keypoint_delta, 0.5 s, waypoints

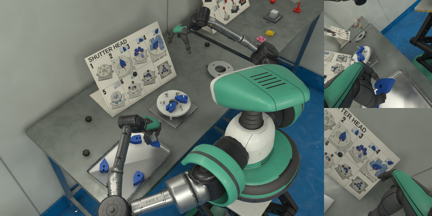R 83 931 1201, 0 100 0, -75 1 66, 96, tips 15 -12 123, 23 106 124, 6 106 125, -10 40 66, -21 39 60. L -37 1077 775, -1 100 0, -66 -1 -76, 18, tips 15 -22 124, 16 -67 125, 7 -44 64, -10 -41 57, -22 -41 52. Base. Camera 1152, 0 75 66, 100 0 0

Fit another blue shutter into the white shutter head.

R500501501500499499500499499t500500500i500500500m500500500r500500500l500500500 L525452626516501508484501493t501485497i502513497m500499499r500498499l500500500 B500500500
